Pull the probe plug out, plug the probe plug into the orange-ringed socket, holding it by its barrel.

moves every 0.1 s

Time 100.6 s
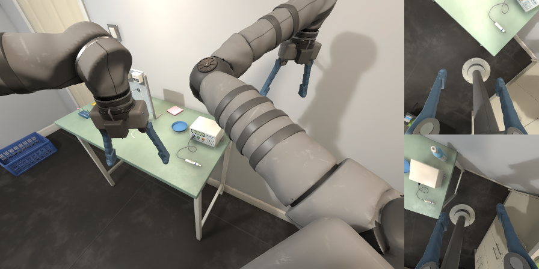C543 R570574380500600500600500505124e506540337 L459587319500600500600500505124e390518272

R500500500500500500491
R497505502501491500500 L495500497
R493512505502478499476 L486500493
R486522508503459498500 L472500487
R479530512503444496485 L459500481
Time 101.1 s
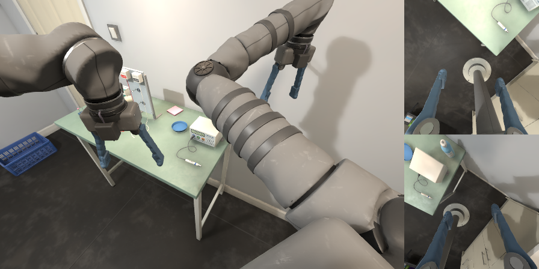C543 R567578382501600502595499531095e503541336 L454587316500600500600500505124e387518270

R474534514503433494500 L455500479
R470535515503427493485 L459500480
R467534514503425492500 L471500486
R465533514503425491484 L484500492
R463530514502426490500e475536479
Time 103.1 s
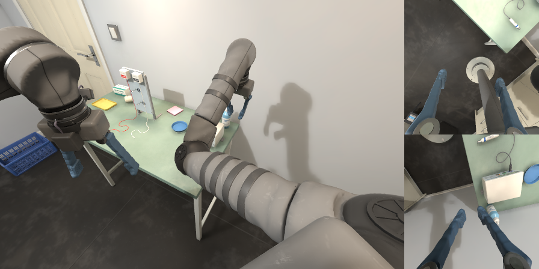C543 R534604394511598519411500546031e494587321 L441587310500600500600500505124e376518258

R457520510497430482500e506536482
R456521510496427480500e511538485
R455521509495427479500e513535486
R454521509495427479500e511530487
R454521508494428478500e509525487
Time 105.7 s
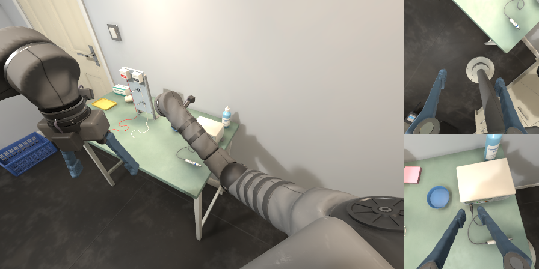C543 R485636402522588542588500453031e526614323 L441587310500600500600500505124e376518258

R503535508
R503535508
R502528507
R502520504
R500512502
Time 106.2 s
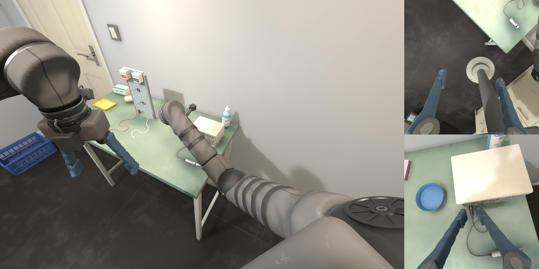C543 R486649404522589541588499453024e525617319 L441587310500600500600500505124e376518258

hold
R500502501
R500500500500500500476
hold
hold
hold
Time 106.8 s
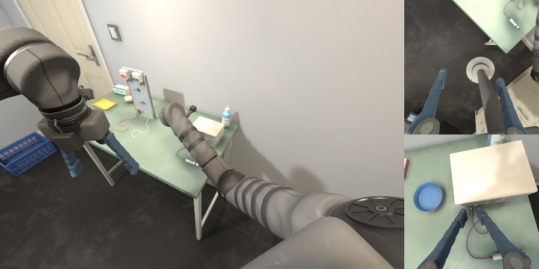C543 R486650405522589541588500453024e525617318 L441587310500600500600500505124e376518258

hold
hold
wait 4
R499500498
R498500496
R497500494
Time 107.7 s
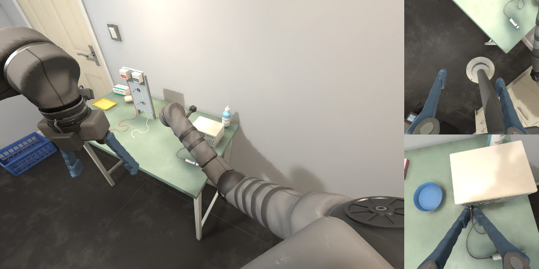C543 R486650404522588541588500453008e525618318 L441587310500600500600500505124e376518258

R495500491
R493500488
R493500487
hold
R498501496500500500500
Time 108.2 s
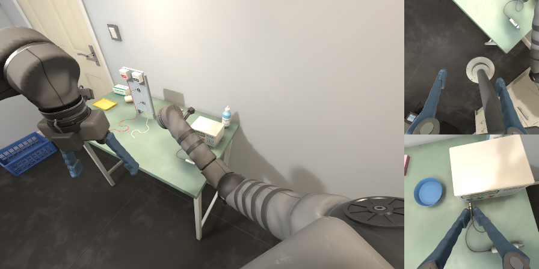C543 R485650401522588541588500453008e524619317 L441587310500600500600500505124e376518258

hold
hold
hold
R508500496
R516500491
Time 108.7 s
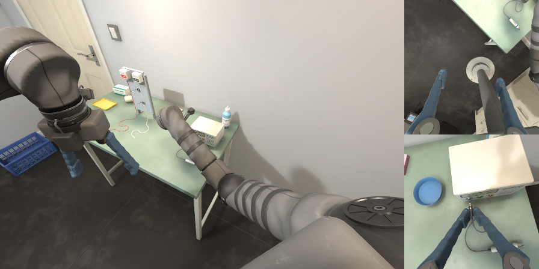C543 R485650400522588541588500453008e525619316 L441587310500600500600500505124e376518258

R526500486
R530500484e537514498
R529500486e541508504
R525501490e540502509
R517501496e530498511
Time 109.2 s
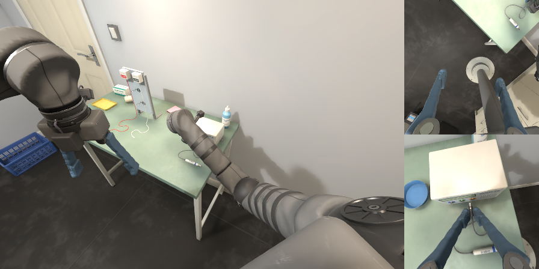C543 R496650395522588542588500453008e538624316 L441587310500600500600500505124e376518258

R510501500e519496510
Re510496507
hold
hold
hold
R501500502
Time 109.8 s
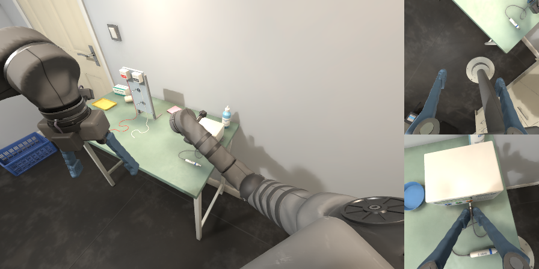C543 R497650395522588541588500453008e543623318 L441587310500600500600500505124e376518258

R502499504e505497505
R503499506e507495507
R504499507e509494508
R504499507e506495506
R505499509
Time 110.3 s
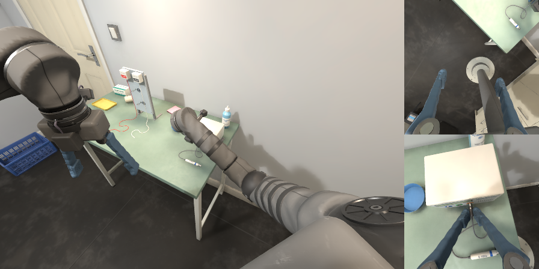C543 R498650397522589541588500453008e545621321 L441587310500600500600500505124e376518258

R505499510
R506499510
hold
hold
R504499506
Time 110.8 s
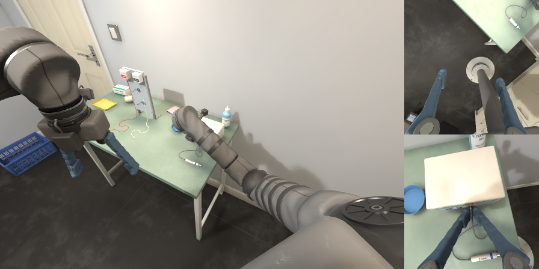C543 R499650398522589540588500453008e545620321 L441587310500600500600500505124e376518258

hold
hold
R502500503
R500501499
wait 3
R500500499500500500529
hold
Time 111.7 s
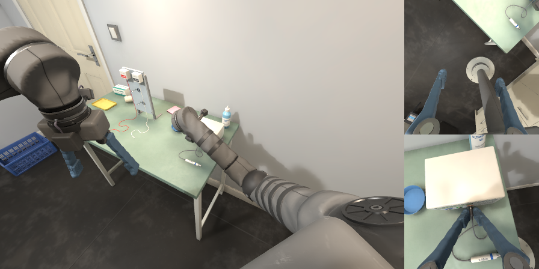C543 R499650398522588541588500453008e545621321 L441587310500600500600500505124e376518258

hold
hold
hold
hold
R499499499500500500508
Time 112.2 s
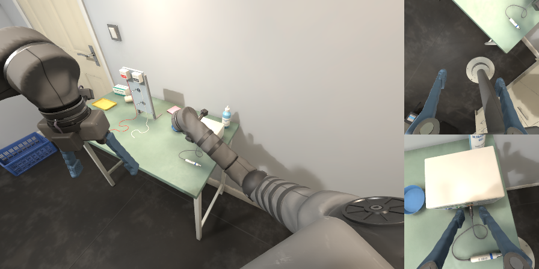C543 R499650398522588541588500453042e545621321 L441587310500600500600500505124e376518258

R499493498e506493508
R498484496500500500517e513485517
R498470492e523472529
R498458489500500500514e528460537
R499451485e531449542
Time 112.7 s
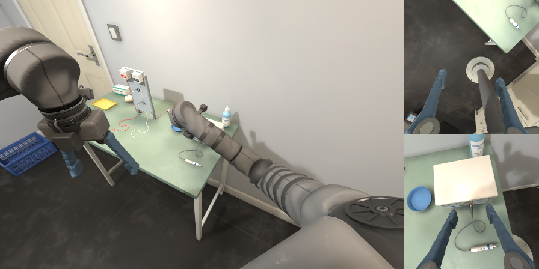C543 R498640395522588542588500453075e550614328 L441587310500600500600500505124e376518258

R500449482e530443541
R502456483e526447535
R504465485e520455526
R504479490e513471516
hold
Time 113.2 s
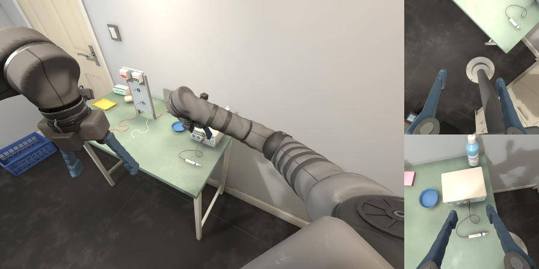C543 R499626390522588542588500453075e560596340 L441587310500600500600500505124e376518258

hold
hold
hold
hold
hold
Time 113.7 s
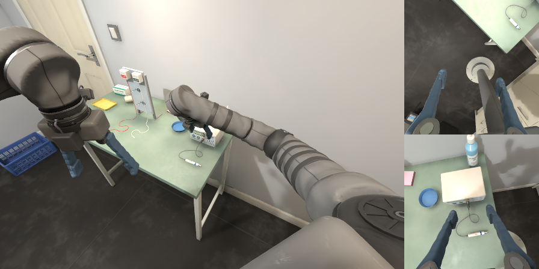C543 R499625389522588542588500453075e561594341 L441587310500600500600500505124e376518258

hold
hold
hold
hold
hold
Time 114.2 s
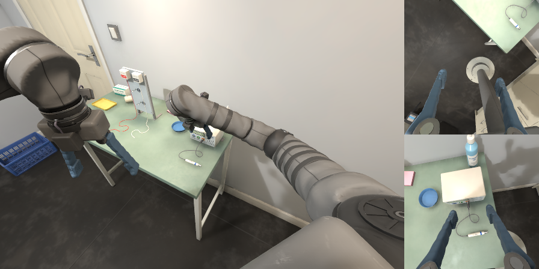C543 R499625389522588542588500453075e561594341 L441587310500600500600500505124e376518258

done
